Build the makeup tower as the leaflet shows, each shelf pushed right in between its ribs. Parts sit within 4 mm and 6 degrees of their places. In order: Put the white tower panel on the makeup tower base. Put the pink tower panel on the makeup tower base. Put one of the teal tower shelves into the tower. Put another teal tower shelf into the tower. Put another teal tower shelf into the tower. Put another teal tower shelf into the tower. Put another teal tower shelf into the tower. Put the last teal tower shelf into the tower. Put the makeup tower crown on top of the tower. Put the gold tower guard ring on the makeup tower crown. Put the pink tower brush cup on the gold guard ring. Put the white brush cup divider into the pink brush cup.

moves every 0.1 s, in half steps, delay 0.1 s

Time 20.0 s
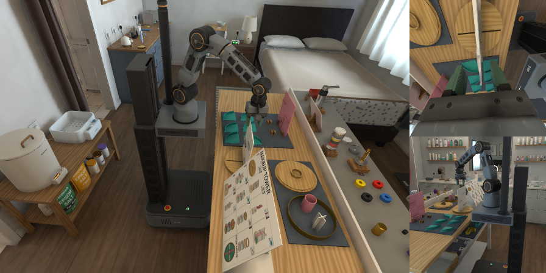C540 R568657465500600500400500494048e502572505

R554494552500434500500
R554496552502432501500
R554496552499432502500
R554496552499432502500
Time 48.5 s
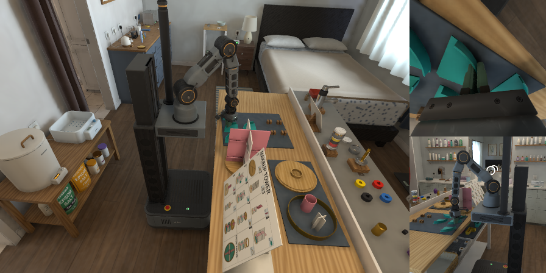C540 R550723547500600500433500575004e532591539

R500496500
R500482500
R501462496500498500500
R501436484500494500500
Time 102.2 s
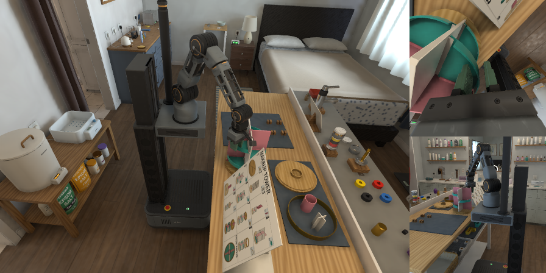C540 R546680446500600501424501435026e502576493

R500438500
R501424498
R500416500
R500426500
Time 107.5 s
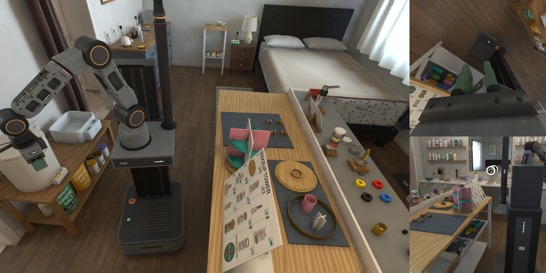C540 R351656384500600500429500571026e403571441

B539497462
B528498474
B517498485
R502498501 B507498495
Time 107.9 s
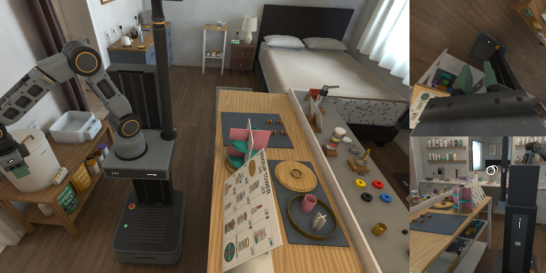C540 R343656378500600500436500576026e400571431

B502498503
B503498509
B505498517
B508498525
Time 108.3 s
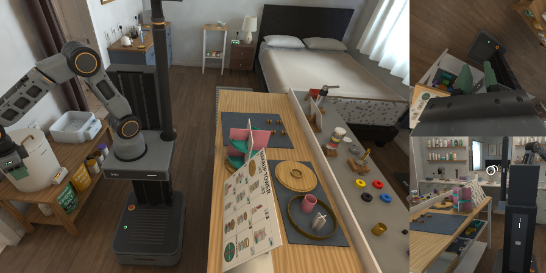C540 R345656374500600499434501575026e401571428

R501500498500498500500 B510499535
R503500499 B513499543
B515499551
R501500498 B517499558
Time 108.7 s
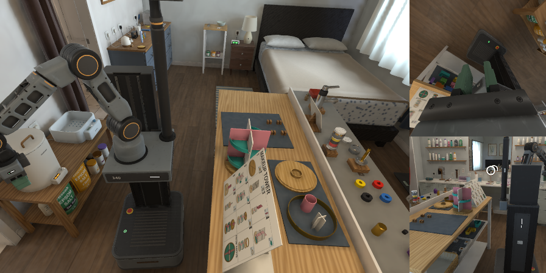C540 R353656365500600499427501569026e403571424

B519500567
B521500574
B523500580
B524501585
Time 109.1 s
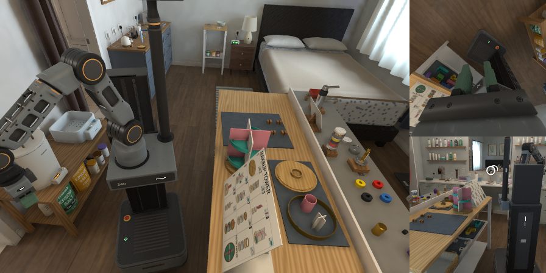C540 R369656347500600499417501556026e409571414

B525501591
R503500499 B527502595
B528502597
B528503600
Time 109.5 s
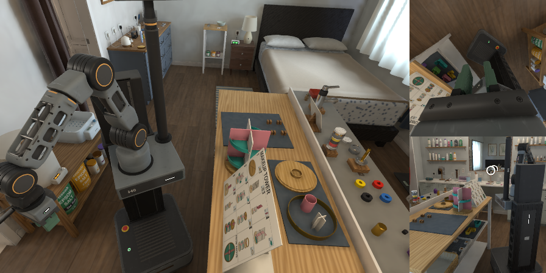C540 R396656329501600500407501536026e419571403

B528503601
B529503602
B530503600
B530504600
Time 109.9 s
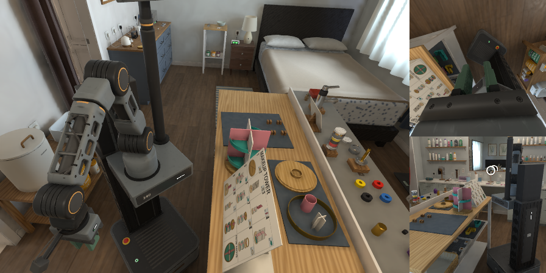C540 R435656315501600500400501508026e438571392

B529504598
B528504594
B528503588
B527503584
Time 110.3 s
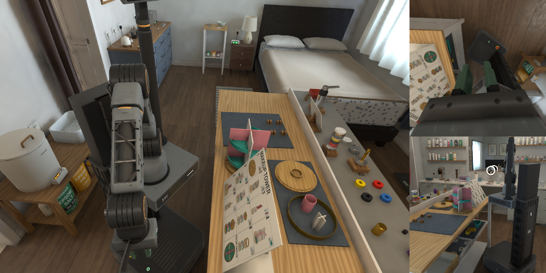C540 R472656313501600500402501482026e455571388

B526503581
B524503577
B522503571
R498500499 B520503564
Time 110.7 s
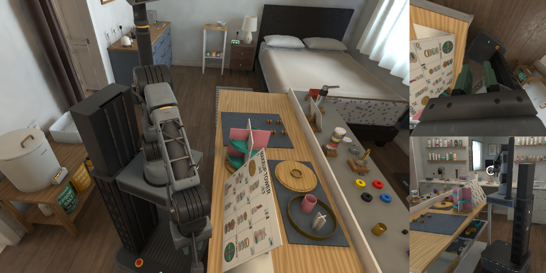C540 R500656318501600500407500463026e467571388

B519503557
B517502550
R500500500 B515502543
B512502537
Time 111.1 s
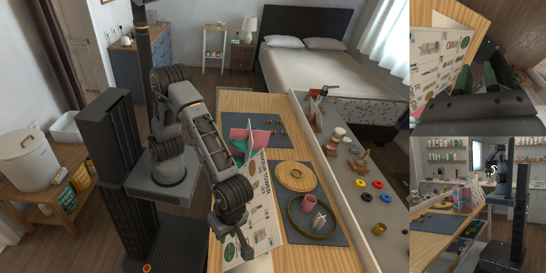C540 R524656327500600500415500447026e481571390

B510502531
B508502523
R498500499 B506502516
B503502509
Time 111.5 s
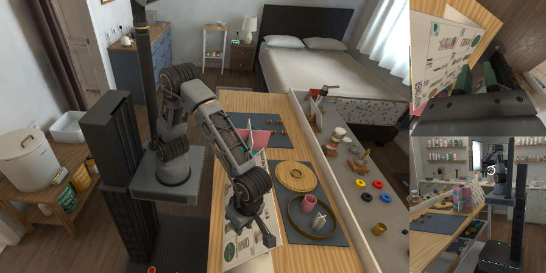C540 R534656331501600500419500441026e486571392

R498500499
hold
hold
R500500500
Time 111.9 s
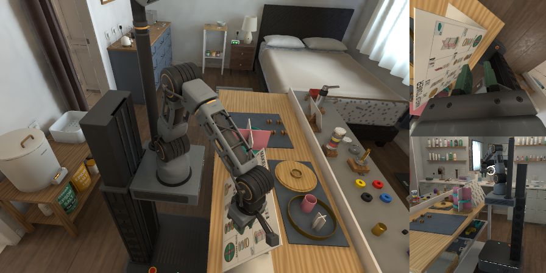C540 R534656332501600500420501441026e486571392

hold
hold
B503500502
B510500506
B517500509
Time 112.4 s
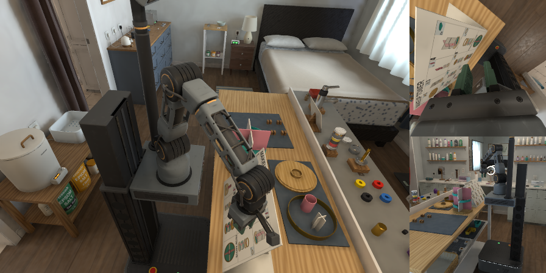C540 R536656332501600500420501439026e488571392

B516500506
hold
hold
hold
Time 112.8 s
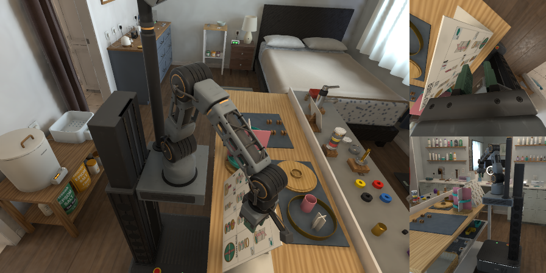C540 R541656332501600500421501439026e492571392

hold
hold
hold
hold
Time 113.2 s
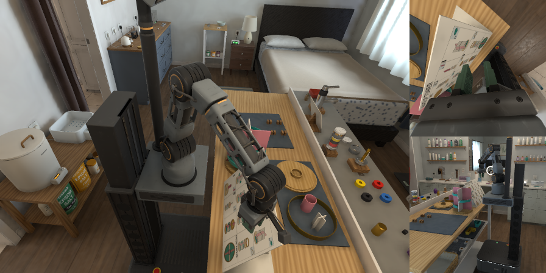C540 R541656333501600500421501439026e492571392

hold
hold
hold
R516496513500500500540
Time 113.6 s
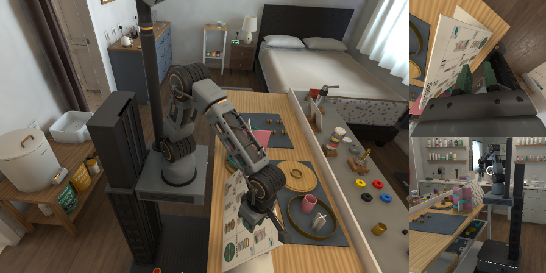C540 R541656333501600500421501439026e492571392

R532494528500498500540
R556490546500498500540
R573486560500498500540
R585486568500496500540
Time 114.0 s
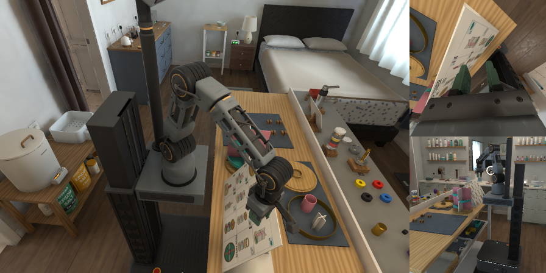C540 R551654342500600500422500438042e494571394

R588490570500496500540
R588496570
R587500572501496498500
R585506575
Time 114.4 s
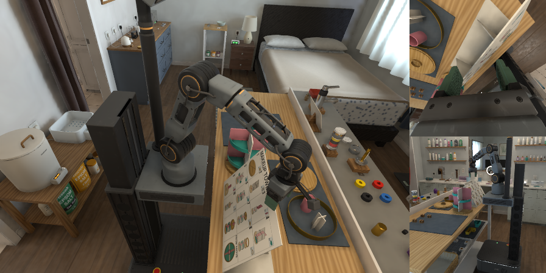C540 R569652357500600500423500436078e501572396

R582512576
R579522576500498500500
R575530578
R571538581501498498500
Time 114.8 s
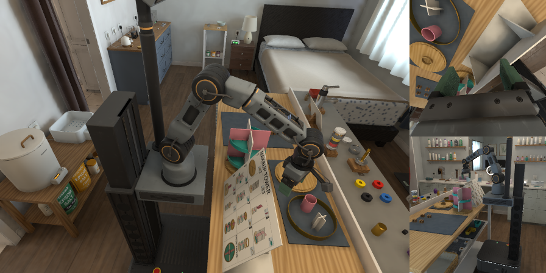C540 R583655371500600500424500435082e508575397

R567544580501498498500
R562550580
R558554579
R555558580501498498500
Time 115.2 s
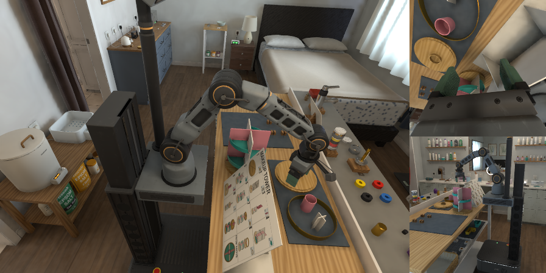C540 R598666390500600500425500434082e522581402

R554562579
R554564579
R554564579
R552562577
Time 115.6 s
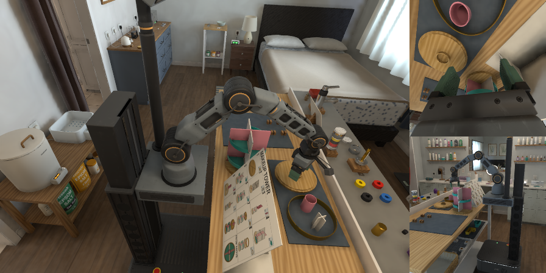C540 R609679407500600500425500433082e533591407

R553562576
R555562577
R555564577
R553564576500498500500
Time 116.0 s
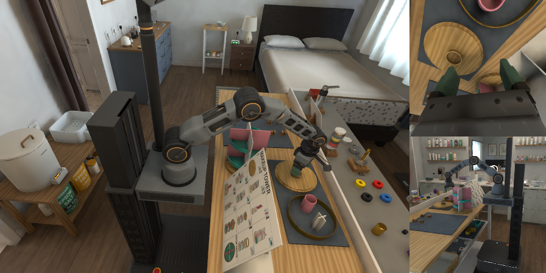C540 R618690421500600500425500433082e542600413

R550566574
R547570567
R538572554
R524564533501500498500
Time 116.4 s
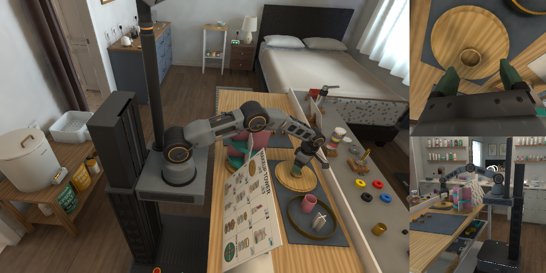C540 R629706437499600500426500433082e552624422

R511548512
R503526499
R501512498
hold
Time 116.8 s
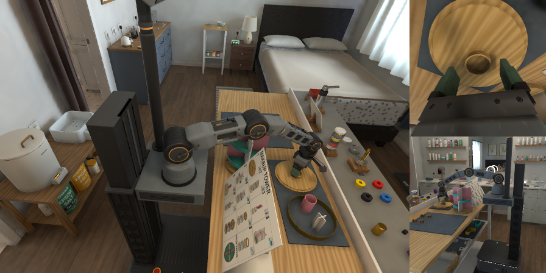C540 R630712439500600500426500433082e554630423

hold
hold
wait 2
R496516502
R495532504
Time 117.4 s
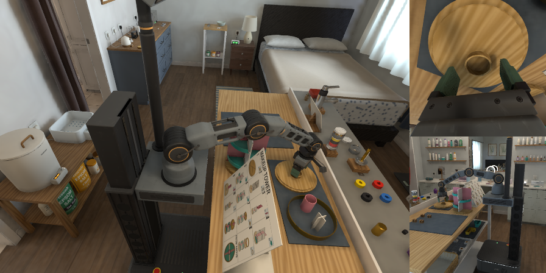C540 R630713439500600501426501433082e554630423

R495538504
R499528502
R500516500
R500504500
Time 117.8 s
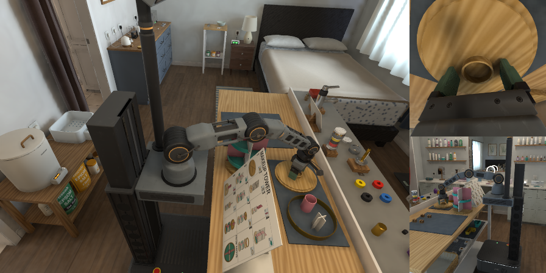C540 R629720440500600500426500433082e554634423

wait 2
R500500500500500500460
R500500500500500500460
R500500500500500500460
hold
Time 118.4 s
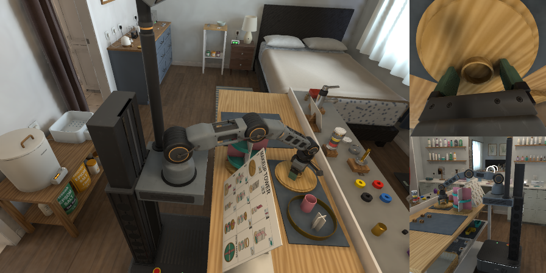C540 R629720440500600500426500433080e554634423

R500500500500500500460
R500500500500500500460
R500500500500500500460
R500500500500500500490
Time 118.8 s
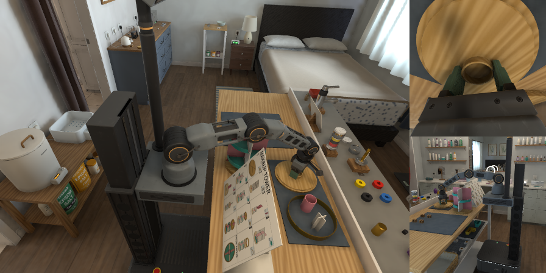C540 R629720440500600500426500433057e554634424

R500498500500500500490
R500482500500500500490
R500462500
R497432501
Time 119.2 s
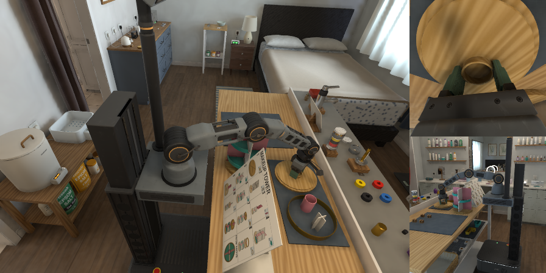C540 R629717440500600500426500433057e554631423

R490410501500502500500
R482396502
R473392504500504500500
R470392506500504500500
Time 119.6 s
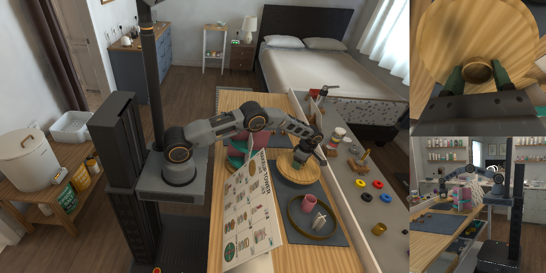C540 R626697440500600501425501434057e549615423

R468392505500504500500
R469392503500504500500
R469392503500504500500
R472392506500504500500
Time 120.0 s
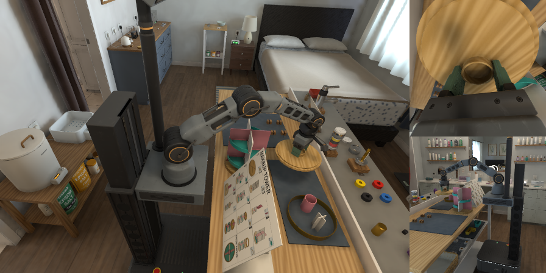C540 R619675441501600501423501436057e540600422

R472394506500506500500
R462406513
R447422522
R428446536
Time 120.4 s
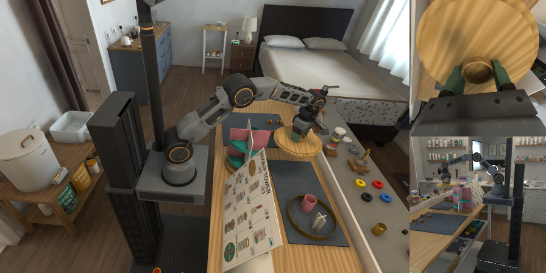C540 R611656444501600501421501438057e531589422

R412466542500498500500
R404480544
R400484542499496502500
R398488538
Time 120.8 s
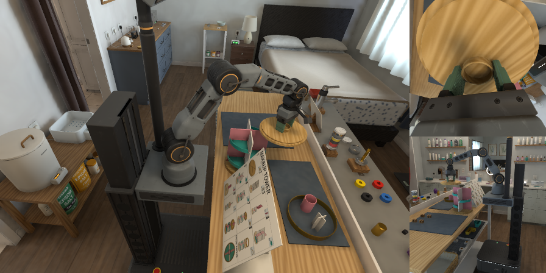C540 R592651452501600500422501437057e515579423

R396490537502496501500
R398492535
R401496533500498500500
R420510524
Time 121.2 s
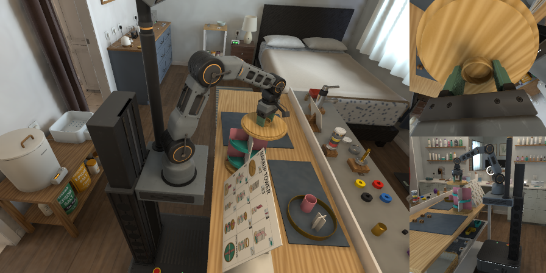C540 R573650458501600501423501436057e504573421

R441524516500498500500
R468532508
R488534504
R499522502
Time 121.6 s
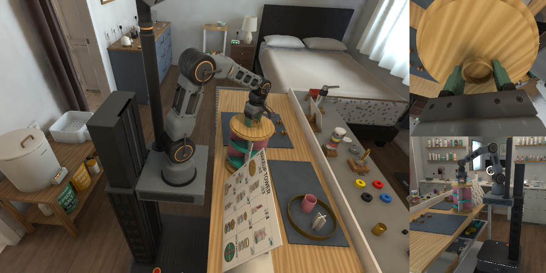C540 R563656461501600500424501435057e497571420

R500510500
hold
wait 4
R502500501
R502502504
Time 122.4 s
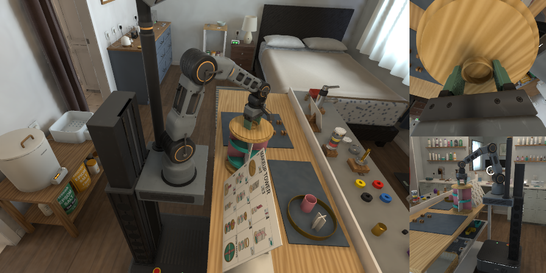C540 R563658461501600500424501435057e498571421

R501504503
R500504500
R498508499
R500510500
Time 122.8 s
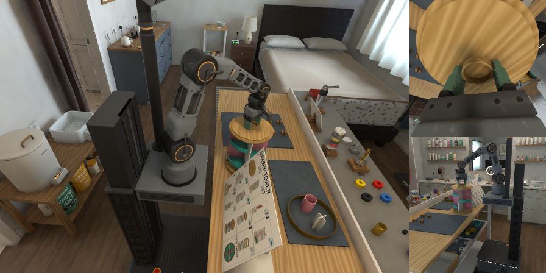C540 R563659462501600500424501435057e498571421

R500514500
R498516499
hold
R500504500
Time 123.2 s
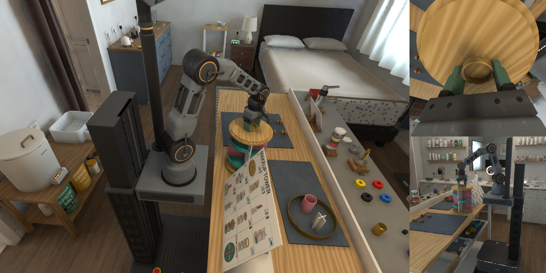C540 R563662462501600500424500435057e499572422

hold
hold
R500506500500500500514
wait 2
R500506500
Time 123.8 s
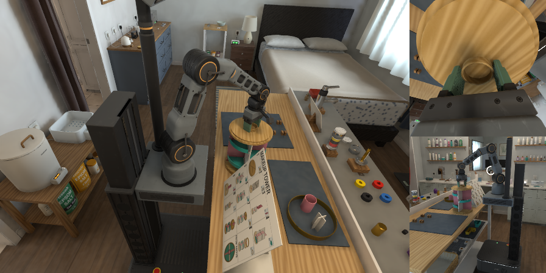C540 R563662462500600500424500435068e500572422

hold
hold
R500492500
R500474500
R503456495
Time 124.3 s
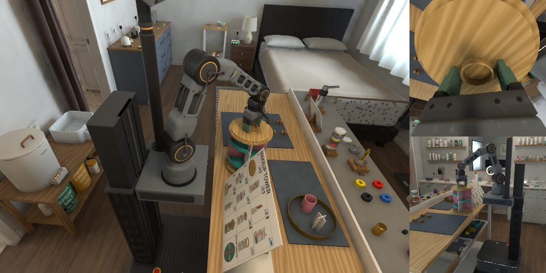C540 R563662462500600500424500435071e500572422

R510450485500502500500
R524458468500506500500
R543478447500512500500
R557494428500516500500
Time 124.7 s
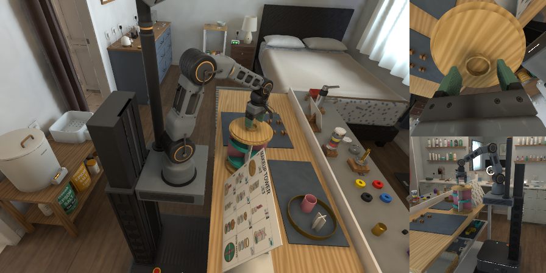C540 R566652457501600500422501437071e498571419

R567502417500518500500
R569506414500520500500
R568516415500522500500
R562530417500522500500
